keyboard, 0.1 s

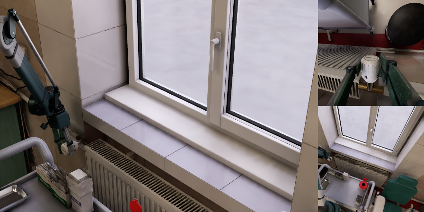R -470 1340 1959, 19 98 -10, -67 20 71, 59. Camera 2148, 0 49 87, 100 1 0

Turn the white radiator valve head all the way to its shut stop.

> a1 w1 i3 j3 x9
